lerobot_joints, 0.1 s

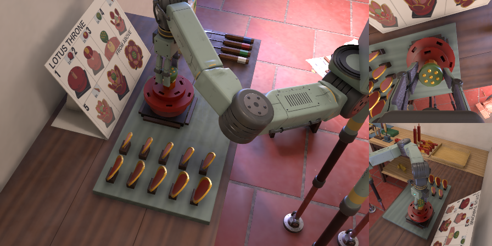R joints -51 103 75 100 74 102 142, 715 -2 172, 0 0 -100, -24 -97 0, 57. Torso joints 606. Base. Camera 486 835 971, 13 -63 -76, -97 -26 5
{"j1.pos": -51.3, "j2.pos": 103.2, "j3.pos": 75.4, "j4.pos": 99.6, "j5.pos": 74.3, "j6.pos": 101.9, "j7.pos": 142.5, "grip.pos": 48, "t1.pos": 606.3, "forward.pos": 0.0, "left.pos": 0.0, "turn_left.pos": 0.0}

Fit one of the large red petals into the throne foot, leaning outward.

{"j1.pos": -51.3, "j2.pos": 103.2, "j3.pos": 75.4, "j4.pos": 99.6, "j5.pos": 74.3, "j6.pos": 101.9, "j7.pos": 142.4, "grip.pos": 50, "t1.pos": 606.3, "forward.pos": -0.1, "left.pos": 0.0, "turn_left.pos": 0.0}
